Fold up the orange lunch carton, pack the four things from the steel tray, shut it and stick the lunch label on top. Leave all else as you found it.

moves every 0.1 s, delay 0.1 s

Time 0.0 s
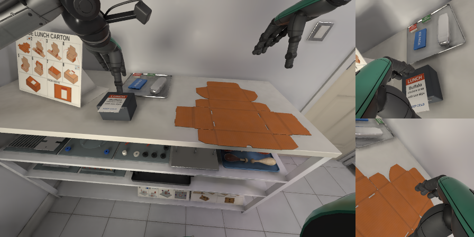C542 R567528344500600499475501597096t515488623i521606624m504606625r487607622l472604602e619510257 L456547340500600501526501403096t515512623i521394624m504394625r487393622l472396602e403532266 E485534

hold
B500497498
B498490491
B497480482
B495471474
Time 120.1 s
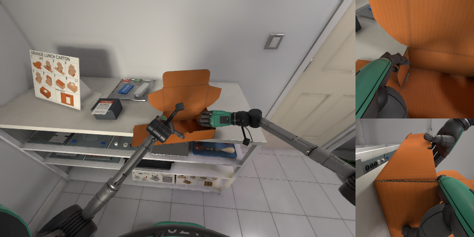C545 R536622363461563567408477467045t515519624i521582626m504576625r488574621l472577609e603574266 L493618350545583532562497421096t515530612i521378614m505373612r488376610l471380590e434605253 E503543

Rt499509499 Lt501500500i481491490m513534506
Rt499508499 Lm512534506
Rt499506499i500499500 Lt500501499m512535506
Rt499504500m500501500
Rt499503500i499500500 L503506500497498497500t499502499i480490489m511536507
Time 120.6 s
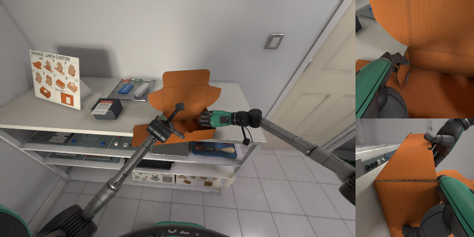C545 R536622363461563567408478468043t514520624i522581626m504576625r488574621l472577609e603573266 L493618350545583532562497422096t515531611i521379614m505373612r488376610l471380590e434605253 E503543

Ri500501500 L505506501497496497500e503499503
R498507500t500503500 L505506501497496497500t499502499i480489488e502499504
R498511500 Le501500501
R498512500t500502500 L502506499497499497500
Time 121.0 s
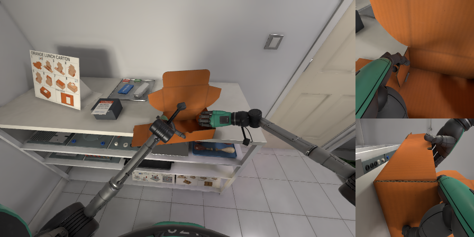C545 R536622363461563567408477467045t514519625i521582626m504577625r488574621l472577609e603574267 L494618351544583534565497424096t514533610i521379614m505373613r488376610l471380590e435605255 E503543

R499512500 Li480488488
Lt501500500m510536507
hold
Rt501502500 Li479488487
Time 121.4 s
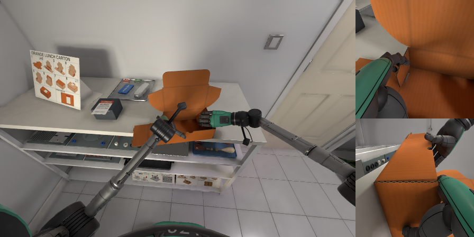C545 R536623363461564566408477468045t514519625i521582626m504577625r488574621l472577609e603573267 L494618351544583534565497424096t514534610i521379614m505373613r488376610l471380590e435605255 E503543

hold
R499512500503500500500t502511498i500496500m500498500 Li479487487
R500512501502501498500t503522495i499489499m500495499
R501512500502501497500t504533489i499483497m500492498 Li479487486
R501512500502501497500t505533488i499484497m500493498 Lm509535507
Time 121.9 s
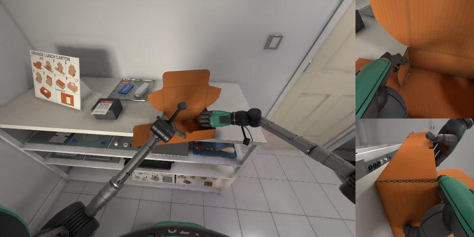C545 R537623364465566566407480470033t513525624i521574625m504572624r488574621l472577609e604572267 L494618351544583534565497424096t514534610i521378614m505373613r488376610l471380590e435605255 E503543

R500512500502501497500t505534488i500486497m500492499r500498500l500497500 Li479487485
R499511499502500497500i500490498m500494499r500495500l500495500
R499511499503499498500t506531488i500491498m500494499r500494500l500494500
R498511499t506532487i500491498m500495499r500493500l500494500 Li479486485
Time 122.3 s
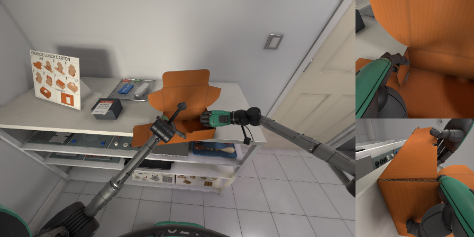C545 R538624364472569567405486474017t512531623i521564623m504563623r488570621l472572609e605570267 L494618351544583534565497424096t514534610i521378614m505373612r488376610l471380590e435605255 E503543

Rt506532487i500491498m500496500l500495500 Lt501500500
Rm500496500r500496500l500496500 Li479486484
hold
hold
